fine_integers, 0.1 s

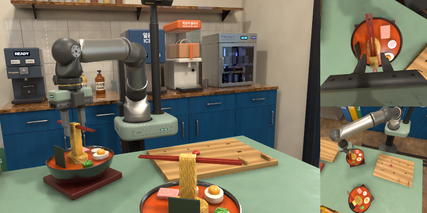R 625 -331 1024, 0 0 -100, -48 88 0, 36. Base. Camera 1393 -330 1224, -93 32 -19, 33 94 -3
62451,-33095,102380,-7742,30429,70,3568,0,0,0

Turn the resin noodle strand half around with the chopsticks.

62430,-33092,102415,-7745,30431,1,3568,1,23,0
